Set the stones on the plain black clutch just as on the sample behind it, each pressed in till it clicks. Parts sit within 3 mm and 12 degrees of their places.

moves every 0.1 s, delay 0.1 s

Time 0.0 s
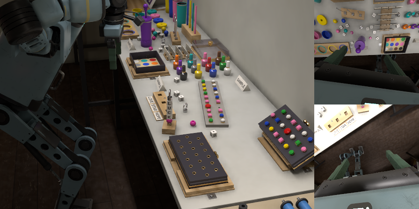C530 R467642570499600500495500400110e412589517 L495632749501600500496500400110e425584781

hold
B500499500
B501497499
B502494498
B502490498
B503487497
B504484496
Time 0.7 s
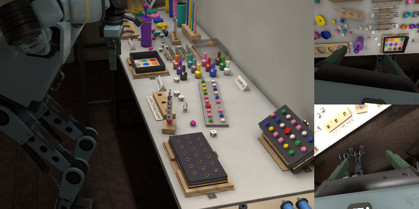C530 R467641567499600500495500400110e412589513 L497632746501600499496500400110e427584777

B505482495
B506479495
B506476494
B507473493
B507471493
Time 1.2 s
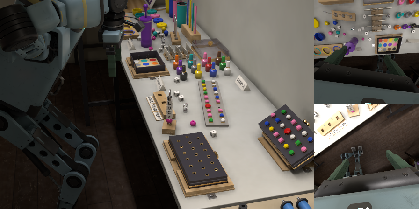C530 R468641554499600500493500400110e411589500 L501632733501600499494500400110e432584764

B508469492
B508467492
B509465491
B509464491
B509463490
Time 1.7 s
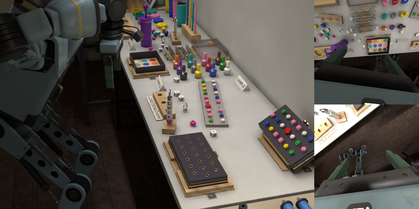C530 R468641534499600500490500401110e410589481 L507632711501600500491500400110e439584745

B509462490
B510461490
B510460490
B510460490
B510460490
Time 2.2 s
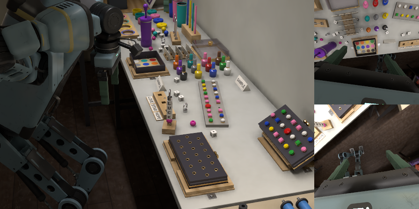C530 R468642510499600500486500401110e408589459 L513632685501600500487500401110e447584721

B510460490
B510461490
B510461490
B510462491
B509464491
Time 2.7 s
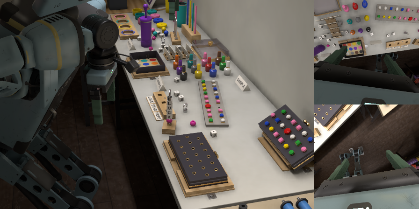C530 R467642485499600501482500402110e405589437 L518632659501600500483500401110e454584698

B509465491
B508467492
B508469492
B507471493
B507473493
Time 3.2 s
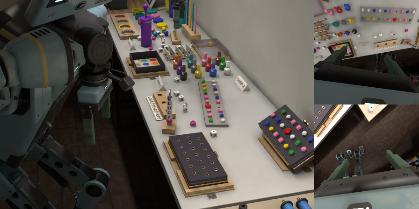C530 R465642464499600501479500402110e402589419 L522632637501600500480500402110e458584678

B506476494
B506479494
B505481495
B504484496
B503487497
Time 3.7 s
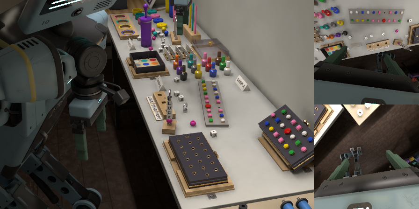C530 R464642451499600501477500403110e399589408 L524632622501600500478500402110e461584665

B502490498
B502493498
hold
hold
hold
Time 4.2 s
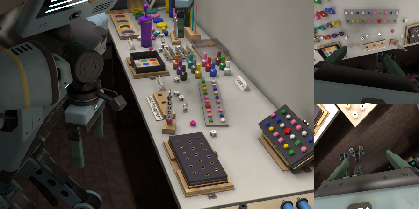C530 R463642446499600501476501403110e399589404 L525632617501600500477500403110e462584662

hold
hold
hold
hold
hold
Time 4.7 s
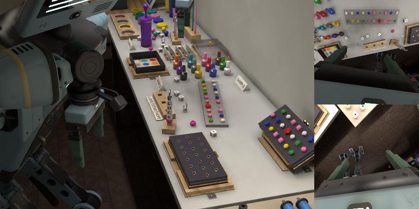C530 R463642447499600501476500403110e399589404 L525632617501600499477500403110e462584662

hold
L500500502500499500500
L500501505499498499500
L501501509499497499500
L501502513498496499500e493506507
L501503516497495498500e491508509
L501505519497494498500e490512512
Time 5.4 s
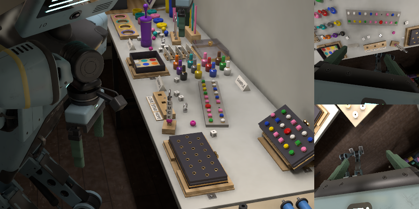C530 R463642446499600501476500403110e399589404 L525633622502600497483497402110e459587665

L500507521497493498500e490515513
L501509523496493498500e489517513
L501511523495493498500e489520514
L501514522495492498500e490524514
L501518521495492499500e492527514
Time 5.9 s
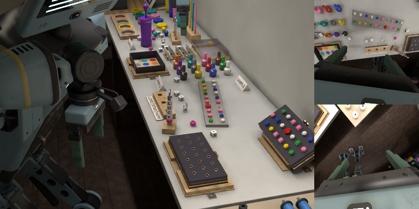C530 R463641446499600501476500403110e399589404 L526637633507599489495490401110e454597673

L503521518494493499500e494529513
L504523514494494499500e496531512
L505526510494494500500e499532510
L507528505493495500500e502534508
L509529499494497500500e507534505
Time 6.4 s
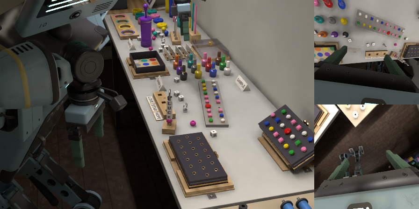C530 R463641447499600501476500403110e399589404 L528650641510597479507478403110e452614679

L511530493494499500500e513534502
L513529487495500501500e516533500
L515527481496501501500
L515527476497501501500e523529494
L514527472498501502500e524525492
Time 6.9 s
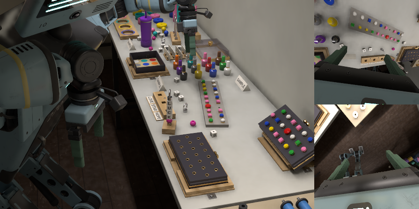C530 R463641447499600501476500403110e399589404 L535665634508595470508469405110e462632678

L512527470500501504500e527519489
L510525469502501505500e528516487
L509522470504502505500e527512486
L509520470505502504500e527507485
L508516471505502503500e527503484
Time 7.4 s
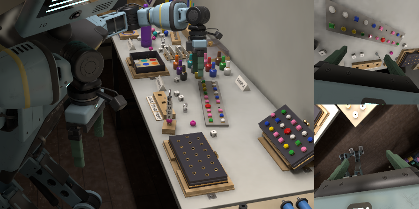C530 R463641447499600500476500403110e399589404 L541678618500596472508473404110e476640670

L508512472506503502500e525501484
L507510475507503501500e523500484
L507507477507503500500e523498483
L507506480507502500500e520497484
L506504483508502499500e518494485
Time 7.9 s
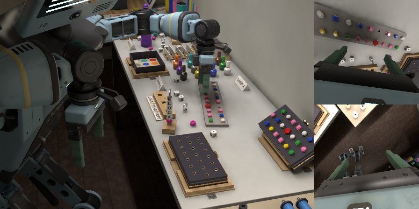C530 R463642447499600500476500403110e399589404 L545684604497599485504485401110e489639661

L505502486507502499500e515493487
L505501488506502499500e513492489
L505500491505501498500e511493490
L504500493505501498500e508495492
L502500495504501499500e506495494
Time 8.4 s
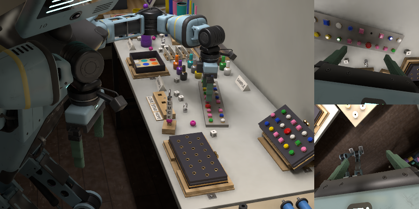C530 R463641446499600501476500403110e399589404 L547685598499600497501497400110e495636655

L501500497
L501500498501500500500
hold
hold
L500500500
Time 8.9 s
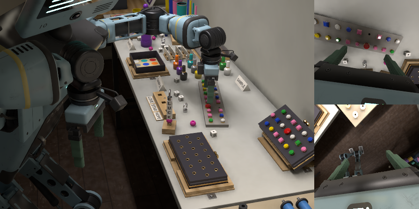C530 R463642447499600501476500403110e399589404 L548685596500600500500500400110e496635654

hold
L500498500500500500460
L500493500500500500460
L500490500500500499460
L501492500500500499460
L502500501500500500460
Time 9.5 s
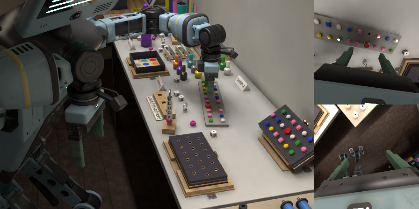C530 R463642447499600501476500403110e399589405 L548682596501600500500500400062e496634654

L502515501500500500466
L501526500
L501524500
L501515500
L500506500
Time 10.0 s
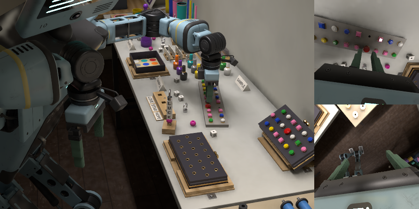C530 R463642447499600501476500403110e399589405 L549691596500600500500500400028e496638653

hold
hold
L500507501
L500514501
L500515500
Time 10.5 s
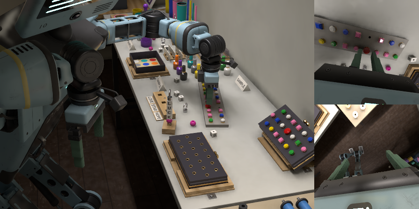C530 R463642447499600501476500403110e399589404 L549694597501600500500500400028e496639654

L500512500
L500508500
L500505500
L500502500
hold
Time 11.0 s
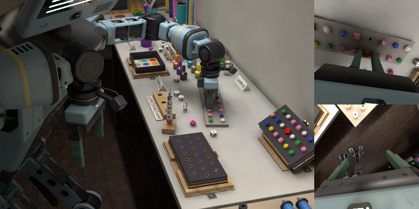C530 R463642447499600501476500403110e399589404 L549698597501600500500500400028e496640653

L500500500500500500473
hold
hold
hold
L500499500
L500493500
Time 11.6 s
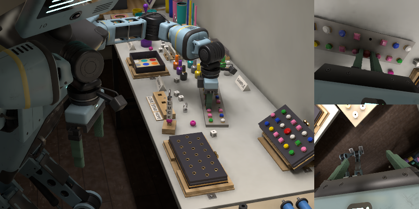C530 R463642447499600501476500403110e399589405 L549698597500600500500500400021e496640653

L500487499e501491500
L499483495500499500500
L498482489500498500500
L495482475500497501500
L493482460500497500500
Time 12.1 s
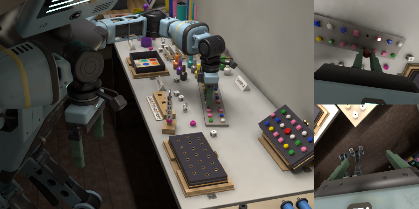C530 R463642447499600500476500403110e399589404 L548690591500600500503500400021e498637651

L490484451500496500500
L489487447500496500500
L489489446500496500500e522495464
L490491445500497500500e521495461
L490493445499497500500e519497459
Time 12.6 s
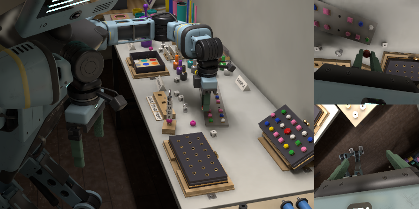C530 R463641447499600500476500403110e399589405 L541683563500600501510501400021e509635633

L489496445499496500500e517499457
L489497445500496500500e515498454
L489499444500496500500e512499452
L489500444500496500500e509500451
L489502446499497500500e506501451
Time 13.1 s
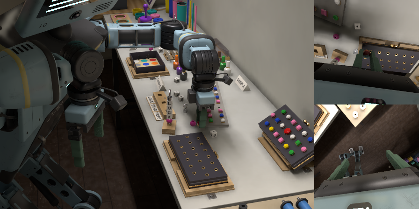C530 R463641447499600500476500403110e399589405 L535681534500600501517501402021e516634608

L490504449499497500500e503501453
L491505454499496500500
L493505467500497500500
L496504480500498499500
L499502491
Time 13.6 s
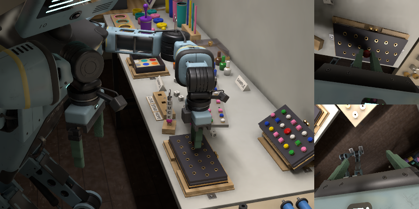C530 R463642446499600500476500403110e399589405 L530684513500600501523500403021e516635588

hold
L500500500
hold
L500501500
L502504501
L504508502
L504509502
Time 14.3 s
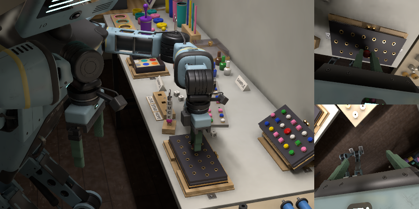C530 R463642447499600501476500403110e399589404 L531685512500600500523500403021e516636588

L502508501
L500508500
L499509500
L499510500
L500510500
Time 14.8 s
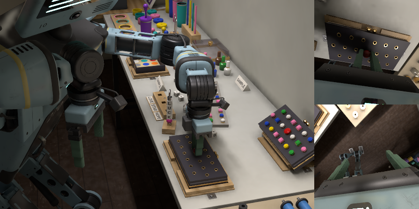C530 R463642447499600501476500403110e399589404 L531690513500600500523500403021e516639588

L500510500
L500513500
L500514500
hold
hold
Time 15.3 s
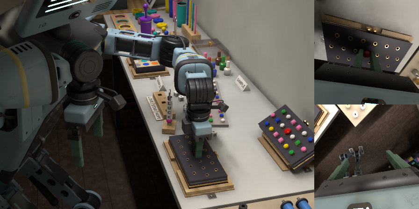C530 R463641447500600500476500403110e399589404 L531691513501600500523500403021e515640588

L500507500
L500502500
L500501500
L500501500500500501510
L500501500500500501509
hold
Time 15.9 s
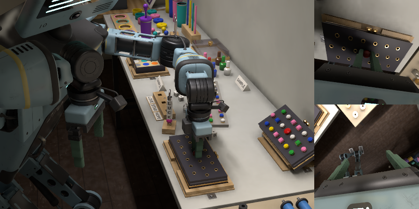C530 R463642447499600501476500403110e399589404 L531691513500600500523500403030e515640588

hold
L500499500
L500493500
L500487501
L501485507e501490508
L502487516500501500493e502489515
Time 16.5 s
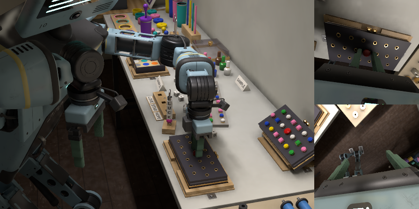C530 R463642446499600501476500403110e399589404 L531688513500600500523500403030e516637589

L504489530500502500500
L506491543500503500500
L508492551500503500500
L507494555500503500500
L507497555500503500500e492496549
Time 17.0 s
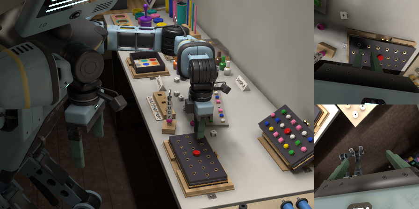C530 R463642447499600501476500403110e399589404 L535683533501600500519500402023e516636611

L508498555500503500500
L508498556501503500500
L507500556501503501500
L507501555500503501500
L508501555500503500500
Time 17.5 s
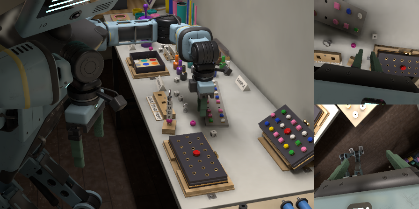C530 R463641447499600501476500403110e399589404 L539682563500600500513500401023e508635636

L508502555501503500500e477497538
L507504555501503500500e476497535
L508506555500503500500e475500532
L508507555500503500500e474500530
L508509555500503500500
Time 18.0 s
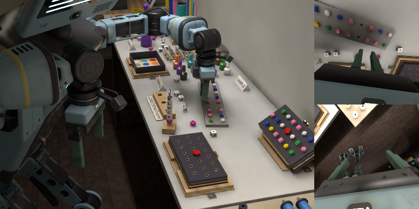C530 R463641447500600501476500403110e399589404 L544684593500600500507500400023e495635655

L507511553500503500500
L507512549501503500500
L506514543501503500500
L504512531
L502509519500501500500
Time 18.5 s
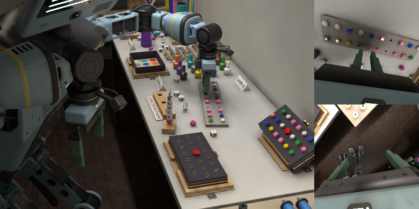C530 R463642447499600501476500403110e399589404 L548690619500600500502500400023e485636664

L501504509500501500500
hold
hold
hold
L500507499
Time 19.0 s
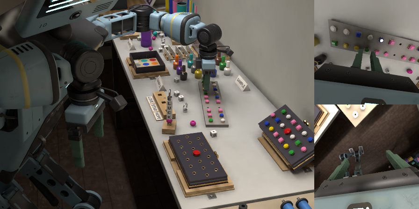C530 R463642447499600501476500403110e399589404 L549692622500600500501500400023e484636665

L500513499
L500515500
L501512500
L500508500
L500505500
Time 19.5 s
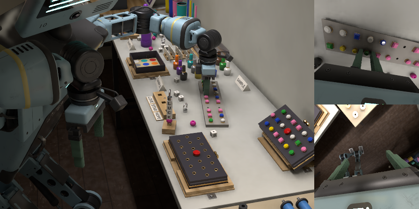C530 R463642447499600501476500403110e399589404 L549698622500600500501500400023e484638665

hold
hold
L500500500500500500477
hold
hold
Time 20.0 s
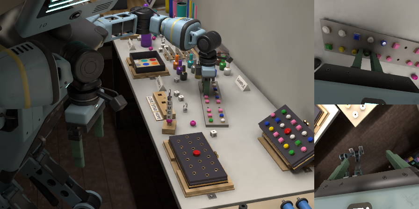C530 R463642447499600501476500403110e399589404 L549699622500600500501500400015e484638665

hold
L500499500
L500494500
L500488499
L500484496500499500500e501492500
L499483492
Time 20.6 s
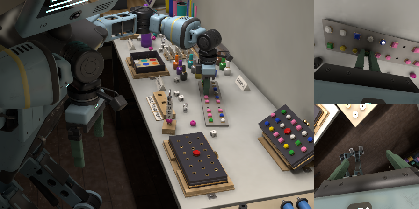C530 R463642447499600501476500403110e399589404 L549695622500600500501500400014e485637665

L497483480500498500500
L495484467500497500500
L494486457500496500500
L494487452500496500500
L494489450500497500500
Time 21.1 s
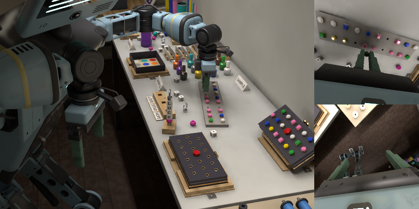C530 R463642447499600500476500403110e399589405 L546687606500600500506500400014e492635659

L493491449500497500500e523497476
L492493449500497500500e523496474
L493494449500497500500
L493496448500496501500
L493497448499496500500
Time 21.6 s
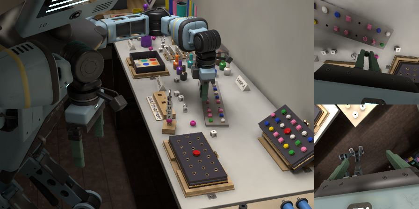C530 R463642447499600500476500403110e399589404 L542682579500600501512501401014e504635643

L493499448499497500500
L493500449499497500500e519500461
L493502449500497500500e517499460
L493503449500496500500e515499458
L493504453500496500500
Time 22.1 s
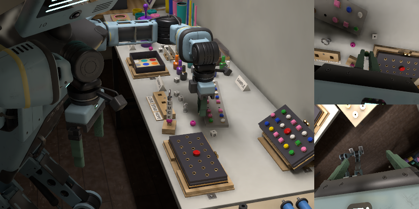C530 R463642447499600500476500403110e399589404 L537682551500600500518500402014e513635621

L494504459500497499500
L496505471499498499500
L497504483499498500500
L499502493
hold
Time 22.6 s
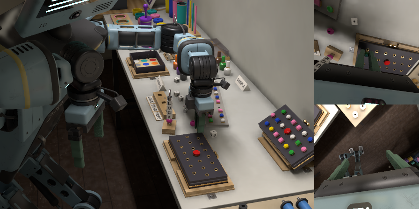C530 R463642446499600500476500403110e399589404 L534684535500600500524500403014e516636610

hold
hold
L500506500
L500512499
L500513500
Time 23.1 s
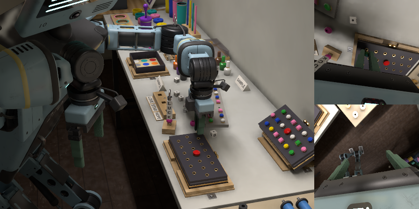C530 R463642447499600501476500403110e399589404 L535687535500600500524500403014e516638609

L500510500
L500509500
L500510500
L500511500
L500512500
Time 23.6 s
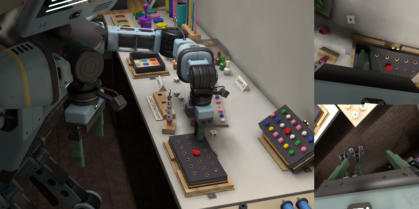C530 R463641447500600501476500403110e399589404 L535691535501600500524500403014e515640610

L500513500
hold
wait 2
L500506500
L500502500e501496499
L500501500e501495499
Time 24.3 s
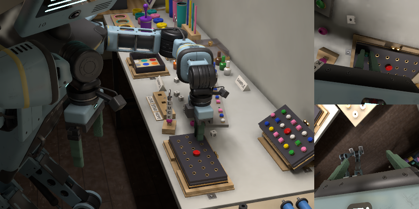C530 R463642447499600501476500403110e399589404 L535691535500600500524500403014e516640609

L500501500500500500510e500499500
L500501500500500500509
hold
L500500500
L500499500
L500494500
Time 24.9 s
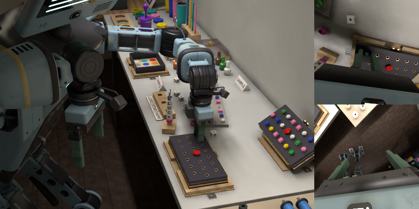C530 R463642447499600501476500403110e399589404 L535691535500600500523500403023e516639610

L500488501
L501485506
L503486514500501500500
L506488527500503500500
L509491540500503500500
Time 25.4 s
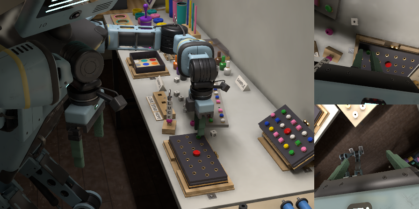C530 R463642446499600501476500403110e399589404 L536685539500600500522500403023e515636615

L511493549500503500500
L511495553500503500500e486495542
L511496553500503500500e484495540
L511497553500503500500e482496538
L512499554501503500500e480498537
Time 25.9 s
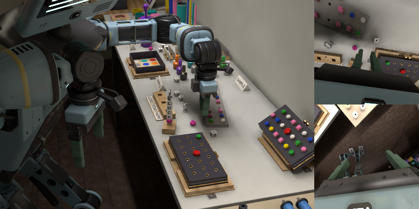C530 R463641447499600501476500403110e399589404 L542682565501600500517500401023e507635637

L512500554501503500500e480498533
L511500553500503501500
L511501553500503500500
L511503554500503500500
L511504553501503500500
